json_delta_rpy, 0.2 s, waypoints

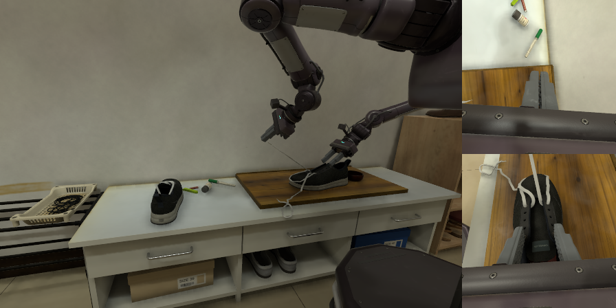R 489 28 532, -2 77 -64, 100 3 0, 40. L 435 370 661, 61 41 -68, 79 -17 59, 1. Base. Camera -331 704 808, 94 -25 -25, -25 -97 2

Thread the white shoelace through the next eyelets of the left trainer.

{"right": {"position": {"x": -0.5, "y": -0.8, "z": -3.5}, "rotation": {"roll": -0.5, "pitch": 0.0, "yaw": 0.0}, "grip": 0.36}, "left": {"position": {"x": -1.4, "y": 26.1, "z": 15.9}, "rotation": {"roll": 1.1, "pitch": 0.0, "yaw": -0.5}, "grip": 0.00}, "base": {"forward": -0.1, "left": 0.0, "turn_left": 0.0}}
